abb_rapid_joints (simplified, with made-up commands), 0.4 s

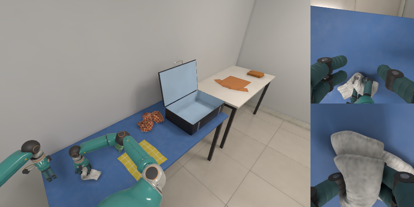R joints 117 33 -82 77 -87 84 1, 548 15 27, 0 -1 -100, -37 -93 1, 5, tips 0 -19 144, 12 4 146, -12 3 146. L joints 136 67 -89 94 -68 91 58, 532 173 204, 1 -1 -100, 100 6 1, 40, tips 0 29 146, 12 -28 146, -12 -28 146. Torso joints 367. Base. Camera -232 22 1011, 63 -53 -56, -65 -76 -1
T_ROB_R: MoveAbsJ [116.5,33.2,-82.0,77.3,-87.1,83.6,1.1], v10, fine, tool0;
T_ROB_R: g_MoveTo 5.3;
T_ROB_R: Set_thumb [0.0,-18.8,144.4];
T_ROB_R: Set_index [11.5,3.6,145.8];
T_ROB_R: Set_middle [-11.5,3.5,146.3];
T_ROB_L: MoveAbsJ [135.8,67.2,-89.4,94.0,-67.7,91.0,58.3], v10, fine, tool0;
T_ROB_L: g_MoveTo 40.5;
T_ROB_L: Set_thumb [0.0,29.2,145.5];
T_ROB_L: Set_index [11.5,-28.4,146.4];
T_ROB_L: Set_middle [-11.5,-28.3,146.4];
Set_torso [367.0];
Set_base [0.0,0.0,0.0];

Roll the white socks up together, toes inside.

T_ROB_R: MoveAbsJ [116.5,33.3,-82.0,77.4,-87.1,83.6,1.1], v10, fine, tool0;
T_ROB_R: g_MoveTo 40.8;
T_ROB_R: Set_thumb [0.0,-33.1,145.3];
T_ROB_R: Set_index [11.5,31.0,146.9];
T_ROB_R: Set_middle [-11.5,31.0,146.8];
T_ROB_L: Set_thumb [0.0,29.5,145.4];
T_ROB_L: Set_index [11.5,-28.7,146.4];
T_ROB_L: Set_middle [-11.5,-28.7,146.3];
Set_base [0.0,-0.1,0.0];
